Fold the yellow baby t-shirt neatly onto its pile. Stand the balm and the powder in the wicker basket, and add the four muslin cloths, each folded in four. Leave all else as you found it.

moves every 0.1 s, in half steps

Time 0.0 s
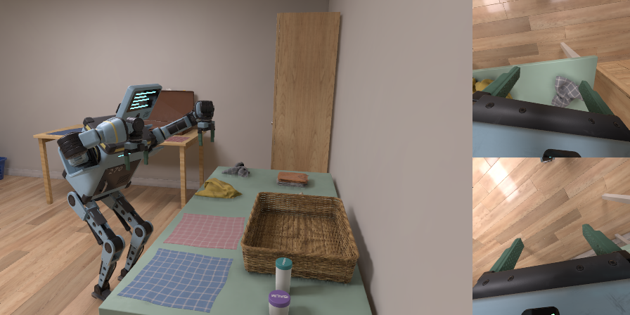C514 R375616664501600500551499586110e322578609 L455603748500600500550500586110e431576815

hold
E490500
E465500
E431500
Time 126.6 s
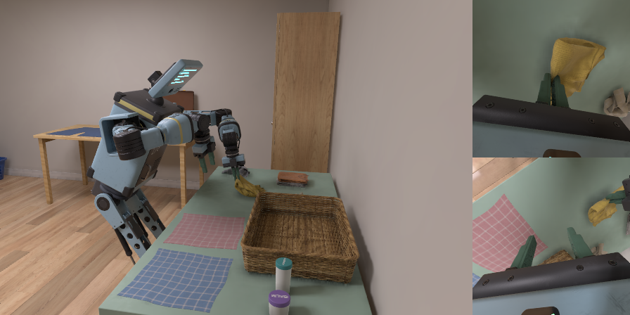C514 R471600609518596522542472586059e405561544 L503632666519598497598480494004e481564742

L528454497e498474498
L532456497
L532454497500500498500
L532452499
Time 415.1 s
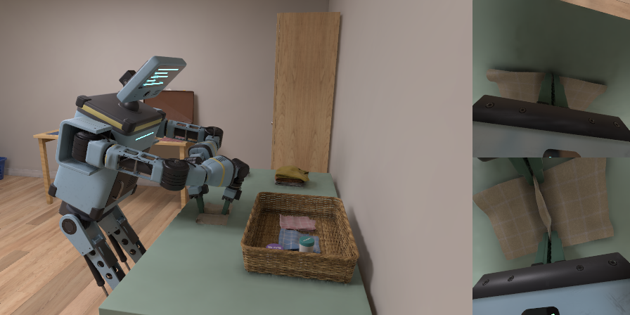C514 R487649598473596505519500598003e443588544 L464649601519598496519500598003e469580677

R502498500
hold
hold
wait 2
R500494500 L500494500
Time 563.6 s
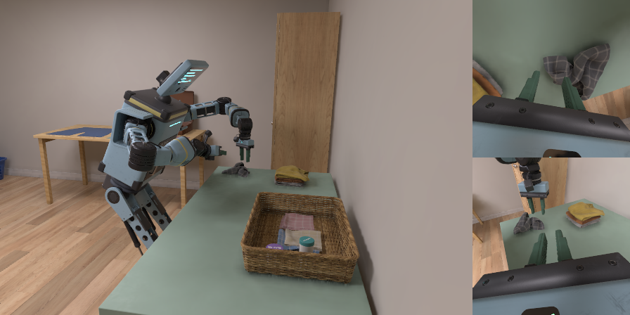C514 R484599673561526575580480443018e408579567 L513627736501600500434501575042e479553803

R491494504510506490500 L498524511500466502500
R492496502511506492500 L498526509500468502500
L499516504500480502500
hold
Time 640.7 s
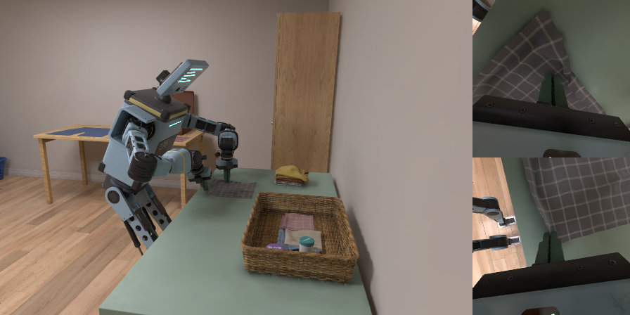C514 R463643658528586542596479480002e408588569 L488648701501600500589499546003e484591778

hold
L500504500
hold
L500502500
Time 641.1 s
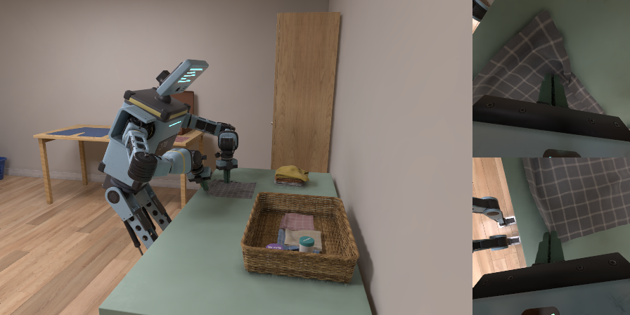C514 R463643658528586542596479480002e408588569 L488649701501600500589499546003e484592778

L500502500
hold
L500502500
L500502500
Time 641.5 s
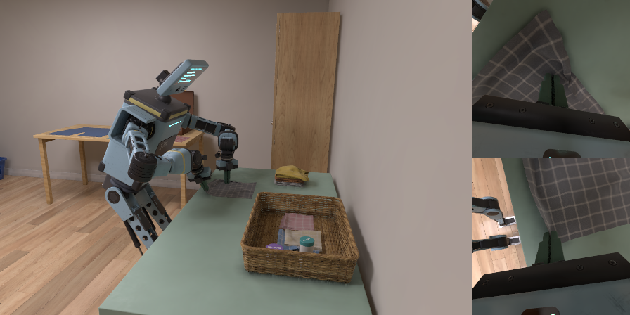C514 R463643658528586542596479480002e408588569 L488649701501600500589499546003e484592778

L500504500
hold
L500502500
L500502500
hold
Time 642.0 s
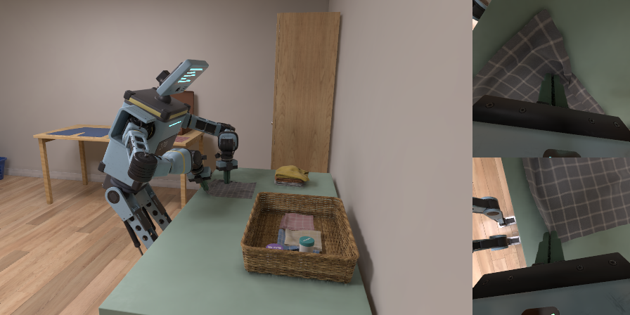C514 R463643658528586542596479480002e408588569 L488650701501600500589499546003e484592778

L500502500
L500502500
L500504500
L500500500
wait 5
L505498503500502502500
L510498508
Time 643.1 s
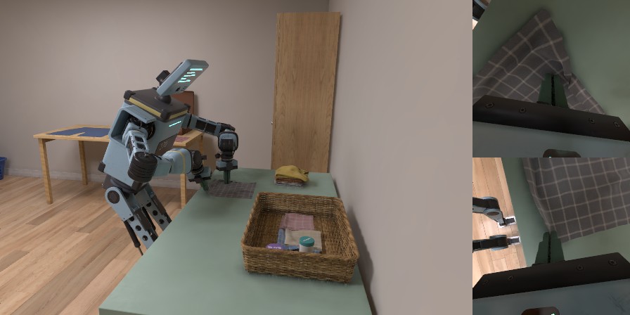C514 R463643658528586542596479480002e408589569 L488650701500600500589500545003e484592778

L515498511500500502500
L516498511
L518500511
L519500513
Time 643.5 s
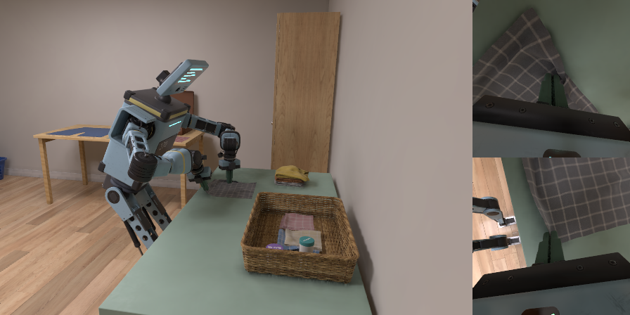C514 R463643658528586542596479480002e408588569 L492649704499600500589500545003e483592780

L518500511
L520500508
L519500504
L518500500
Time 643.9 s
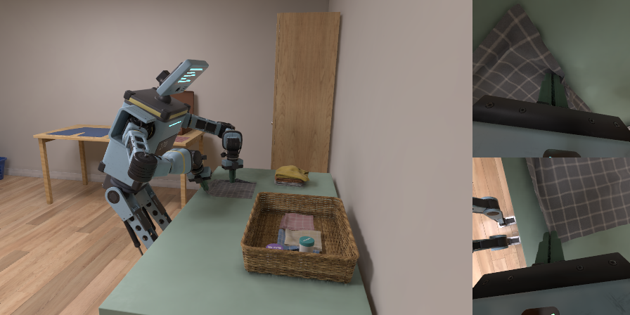C514 R463643658528586542596479480002e408588569 L496649705499600500589501545003e483591781

L518500498
L518500500
L518500500
L518500498
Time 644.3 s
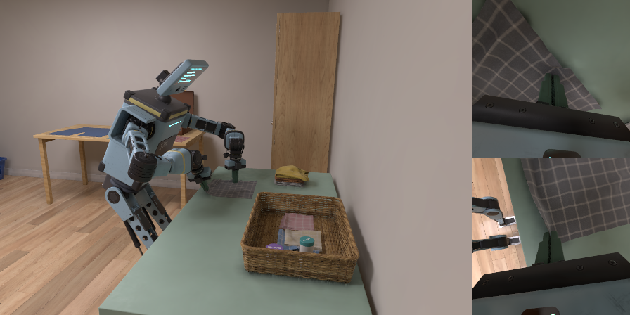C514 R463643658528586542596479480002e408588569 L500650706499600500589501545003e484591780

L518500496
L520500498
L520500498
L520500498
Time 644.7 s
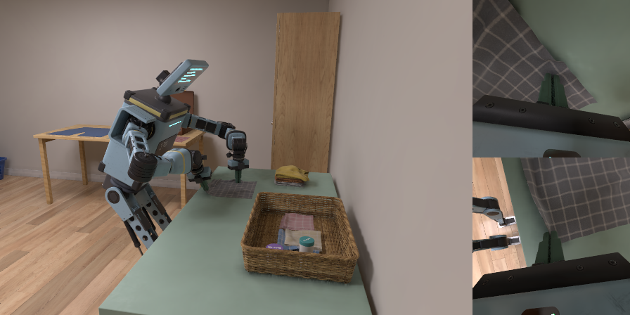C514 R463643658528586542596479480002e408588569 L504650705499600500589501545003e484590779

L520500496
L520498496
L520500496
L520500498
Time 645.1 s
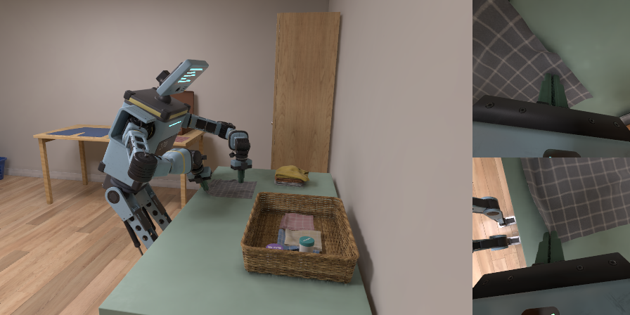C514 R463643658528586542596479480002e408588569 L508649704499600500589501545003e484590777

hold
L504500499
hold
hold
L494482501500504500505
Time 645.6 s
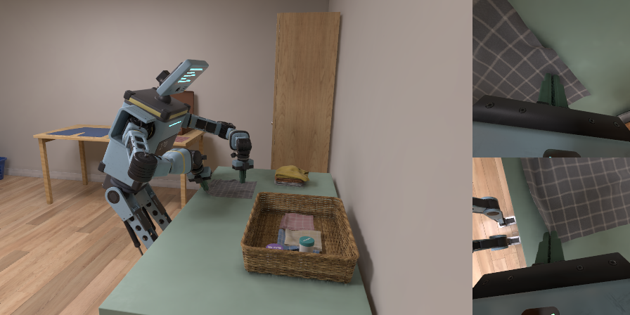C514 R463643658528586542596479480002e408588569 L510649704499600500589501545003e484590776

L489464504500508498506
L485462505500510498500e505476513
L481470506500512498507
L475478507500518500500
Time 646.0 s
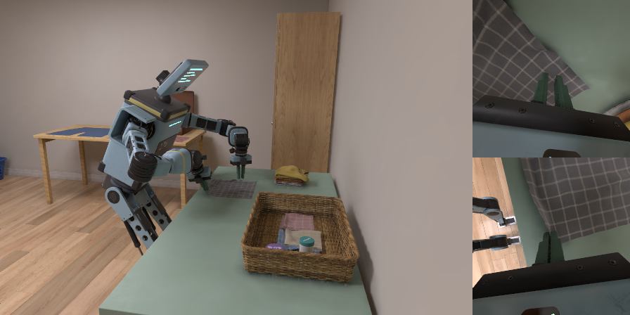C514 R463643658528586542596479480002e408588569 L506642705501600500592499538014e485586779

L469484508500524500507
L464486511500526500500
L458488513502528500506
L452490514502528500500
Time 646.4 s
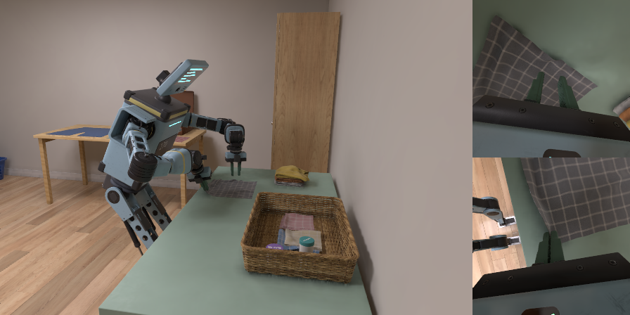C514 R463643658528586542596479480002e408588569 L499639707501600500598499520027e485585783

L448492514500528502506
L448494516500528502500
L450496514500528500507
L452498514500528500500
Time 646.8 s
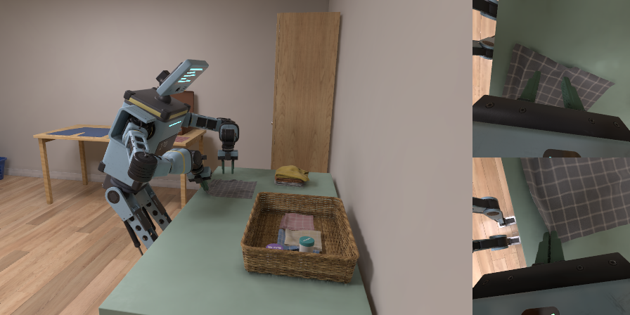C514 R463643658528586542596479480002e408588569 L488638710501600500600499499040e484585787

L454500513500526502500
L453506511500520502500e498498511
L455516511500514500504
L463524509500510500500
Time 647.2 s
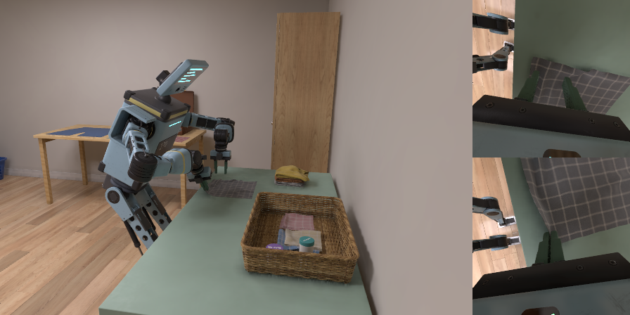C514 R463643658528586542596479480002e408588569 L478639713501600500599499484044e483585789

L471528508500508500500
L484526503
L494524501
L500522498
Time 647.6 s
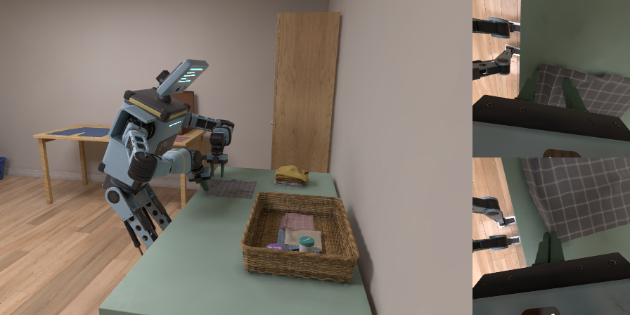C514 R463643658528586542596479480002e408588569 L474645714501600500598499480044e482588790

L500520500
L500518500
L500516500
L500510500
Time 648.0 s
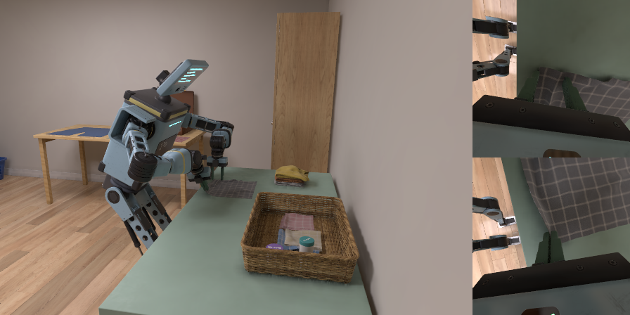C514 R463643658528586542596479480002e408588569 L474649714501600500598499481044e482591790

L500504500
hold
hold
L502494500500500502500
L506490499
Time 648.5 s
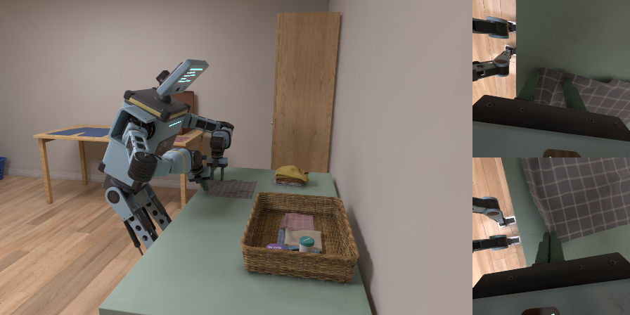C514 R463643658528586542596479480002e408588569 L474649714500600500598500480044e482591790

L510492498
L510500498
L508506498
L502510500
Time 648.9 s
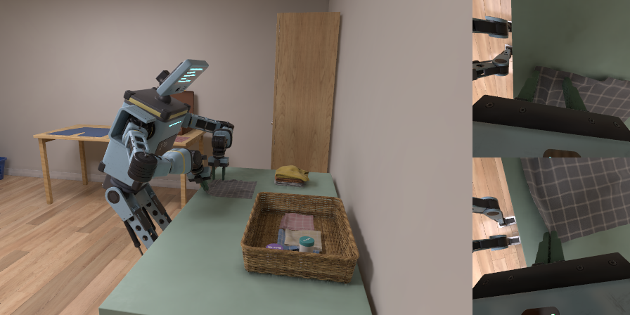C514 R463643658528586542596479480002e408588569 L476649713500600500598500481044e482590790

hold
L500502500
hold
hold
L500502500
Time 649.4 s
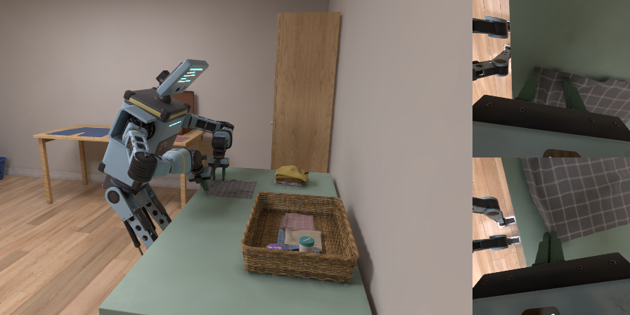C514 R463643658528586542596479480002e408588569 L476649713500600500598500480044e482591790

L500504500
L500508500
L500508500
L500510500
hold
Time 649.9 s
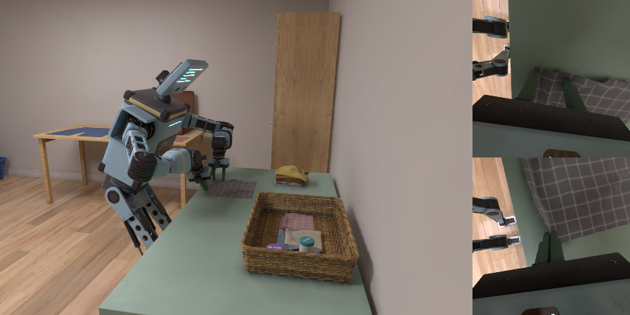C514 R463643658528586542596479480002e408588569 L476650713500600500598500480044e482591789

L500508500500500502492
hold
hold
hold
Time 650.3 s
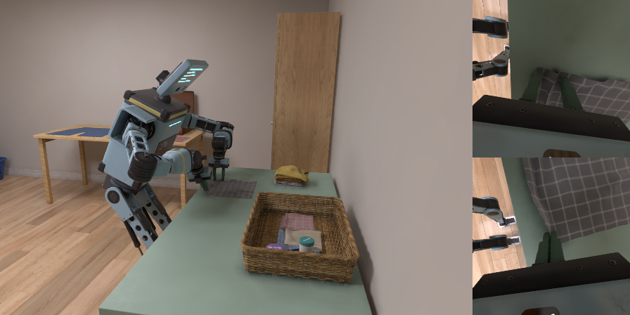C514 R463643658528586542596479480002e408589569 L476650713500600500598500480036e482591789

L498506500498500500496
hold
L498508502500500502500
hold
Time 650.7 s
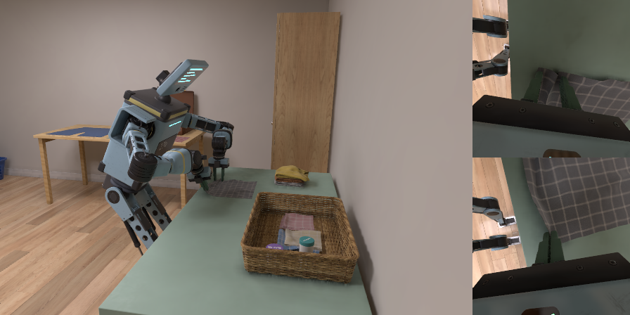C514 R463643658528586542596479480002e408588569 L476650713500600500598500480033e481591790

L498508500500500502493
hold
hold
L498506502
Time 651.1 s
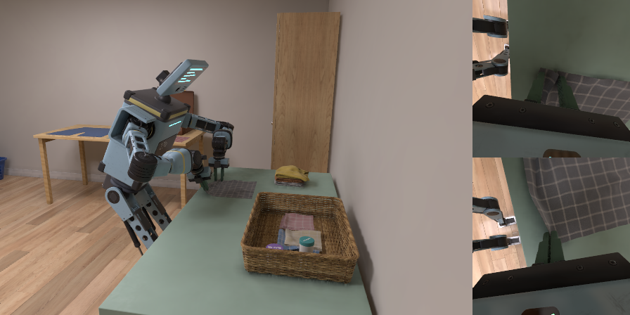C514 R463643658528586542596479480002e408588569 L476650713500600500598500480026e481591790

L498506502500500500495
L498508500
hold
L498508500500500502500
L498506500500500502494
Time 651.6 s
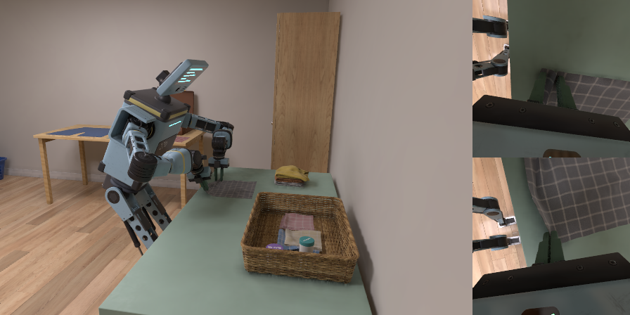C514 R463643658528586542596479480002e408588569 L476650713500600500598500480021e481591790

hold
L498508500
hold
L498508500500500502494
hold
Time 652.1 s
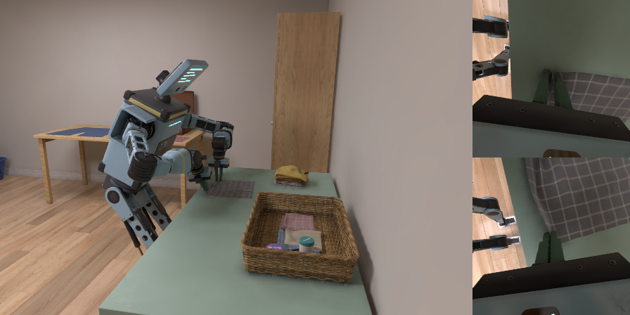C514 R463643658528586542596479480002e408588569 L476650713500600500598500480012e481591790

hold
L498506502500500500500
L498506502500500500494
L500508500500500500494
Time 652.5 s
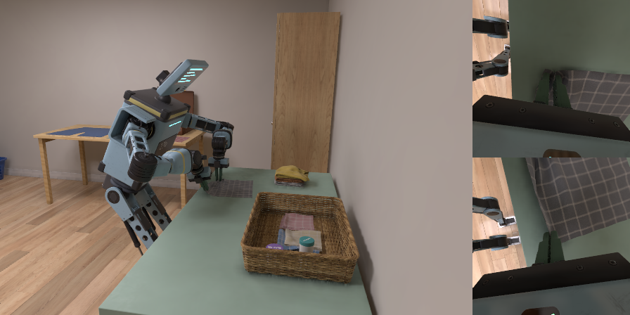C514 R463643658528586542596479480002e408588569 L476650713500600500598500480009e481591790

L500508500
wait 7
L500506500
hold
hold
hold
L500502500
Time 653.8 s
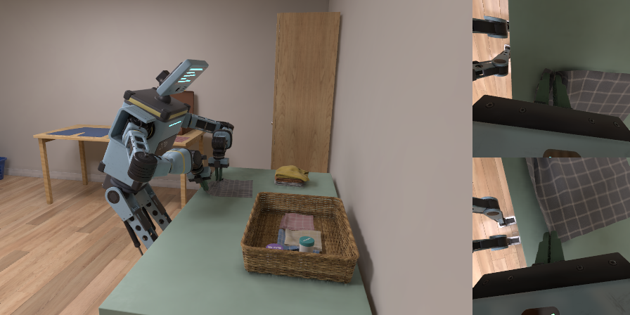C514 R463643658528586542596479480002e408588569 L476650713500600500598500480009e482591790

L500504500
hold
L500506502
L500504502
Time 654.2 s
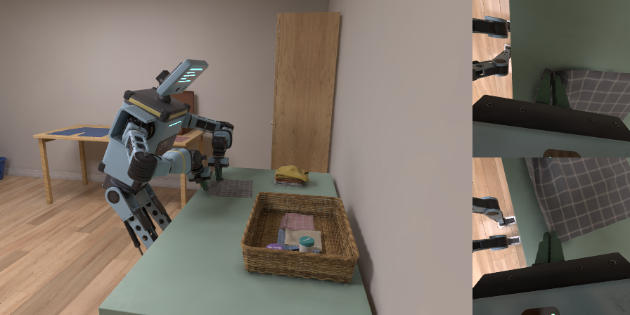C514 R463643658528586542596479480002e408588569 L476649713500600500598500480003e482591790

hold
L500500500
L500498500
hold
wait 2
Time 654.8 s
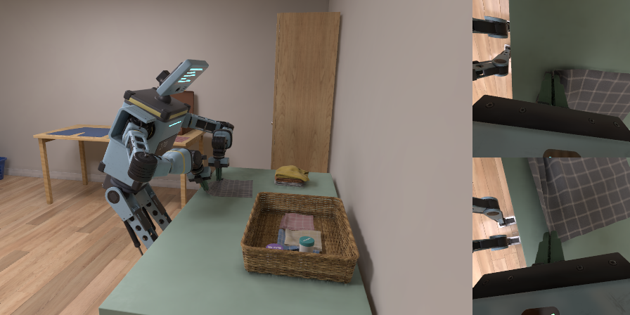C514 R463643658528586542596479480002e408588569 L476649713500600500598500480003e482591790

R498488500500500502500 L498490500497500496500
R498474502499500506500 L496478501496500491500
R498468502500500508500 L498474500496500489500
R498468502500498508500 L498474498494498489500
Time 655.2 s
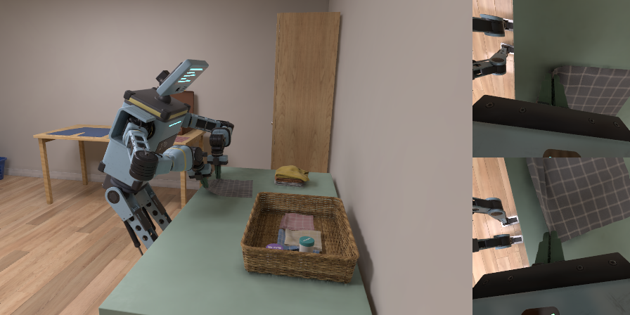C514 R463638658525587542596482480002e409587569 L475646713505600498598494480003e482589791

R498468502501498506500 L500472498494498489500
R498466502501500506500 L500472500496500489500
R498466500499500506500 L500472500497500496500
R500464500499500506500 L500470498498500502500
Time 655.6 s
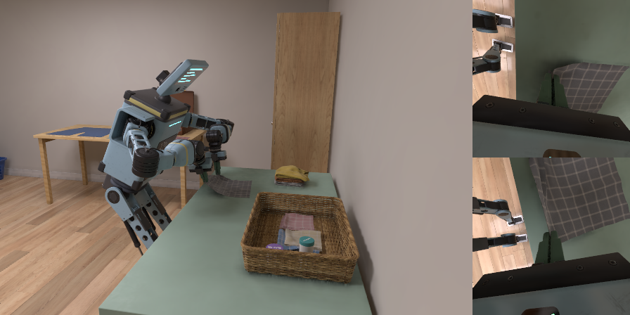C514 R463631659521588542597487480002e411584569 L475640713512599494597487481003e482587792

R500466500501500506500 L500468498499500506500
R502464500501500506500 L498468498498502509500
R502464500502500508500 L498468498498500509500
R502464502501500506500 L500468498499500506500
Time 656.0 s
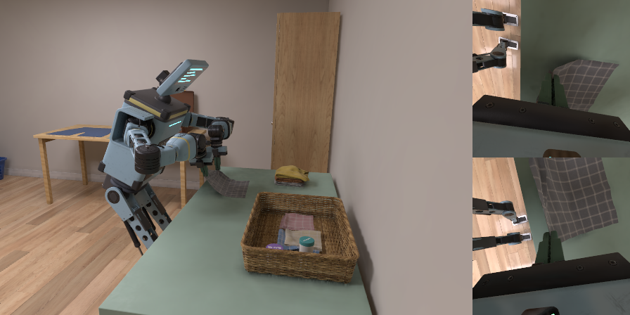C514 R463623659517589543598491480002e413581569 L475632713507599492598492481003e483584793

R502478500501498504500 L500480500
hold
R500500500
hold
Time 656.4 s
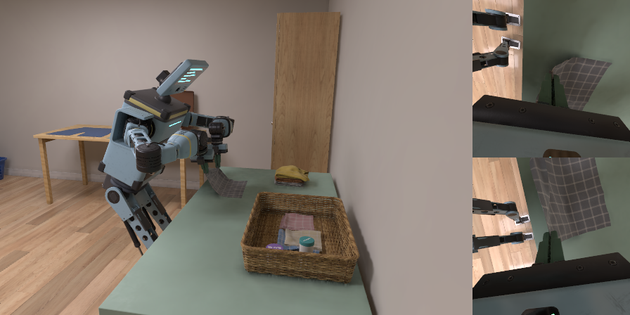C514 R463620659515589543598493481002e414579569 L475630713505600492598493481003e483583792

hold
hold
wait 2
R510504498501500506500 L500500500499500506500
R520506498502500512500e518496507 L498500500500500512500
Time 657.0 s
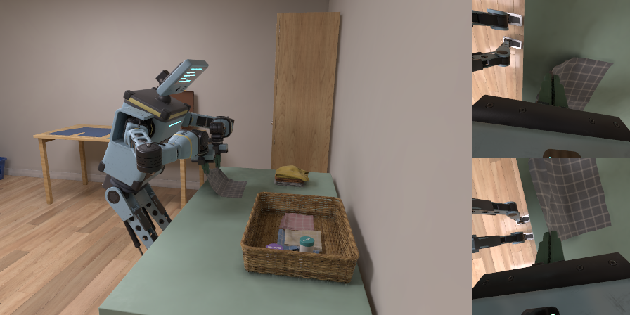C514 R464621658512589544598496481002e415580570 L475630713502600492598496481003e483583793

R526508497503500516500 L500502502503498516500
R526508497503498516500 L502502502503498516500
R524508497503498516500 L502502502501500516500
R524510497503500516500 L502504502501500514500e500496498
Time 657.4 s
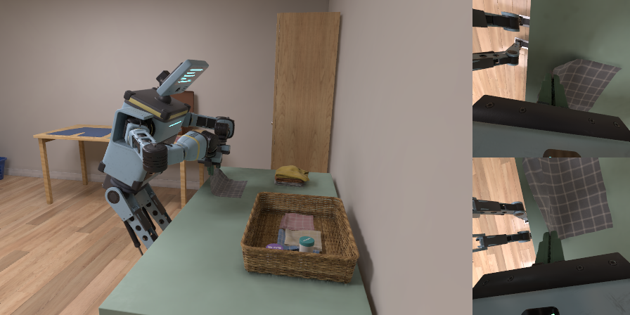C514 R470622658501589546598508482002e420580572 L475630713491599494598508482003e483584793

R526512497502500512500 L506504501502498512500
R526514497502498508500 L510504498502500508500
R525514495502498508500 L514508497502500508500
R526516497502500508500 L516510499501500506500
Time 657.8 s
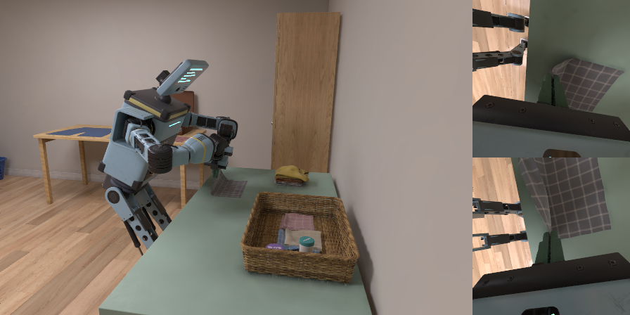C514 R475625657495588547597515483002e424582575 L478632713484599495597515482003e483583792

R526518497501500506500 L518510498501498506500
R526518497501500506500 L522512496502498508500
R525518495502500508500 L524512495502500508500
R525520495502498508500 L524514495501500506500
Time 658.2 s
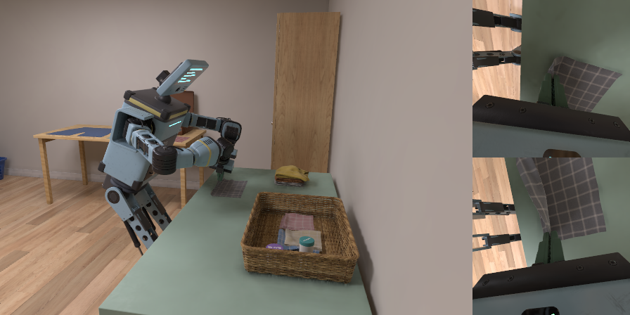C514 R481629656490587548596521483002e428584578 L482634712479598496596520483003e483585790

R527520495501498506500 L524514495501500506500
R528520496501500506500 L524514495502500508500
R528520496499500506500 L525514495501498506500
R530520496499500506500 L526514497501498504500
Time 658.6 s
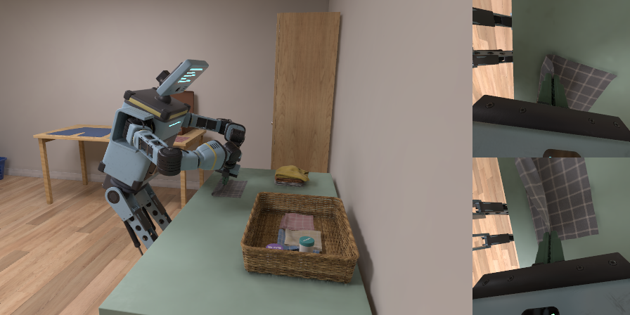C514 R487634656485586549595525484002e432586582 L487637711474597497595525484003e483586788

R531520494501500506500 L526514497501500504500
R529522494501500506500 L525514495501500506500
R531522494501500506500 L525516495501500506500
R531522494 L527516495501500504500
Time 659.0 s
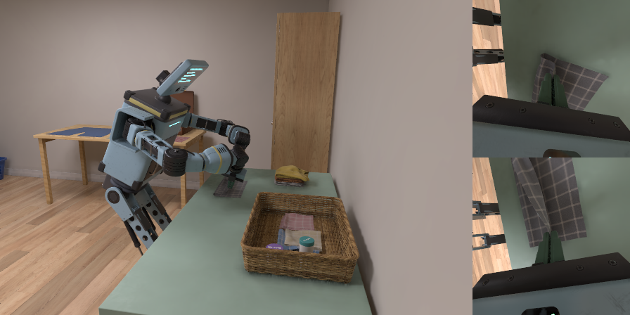C514 R494638654481585549594530485002e437588587 L493641710470595497594529484003e484588785

R531522494501500504500 L529516494501500504500
R534524495501500506500 L529518494501500506500
R535524493501500506500 L529518494501500506500
R531522494499500504500 L529518494501500504500
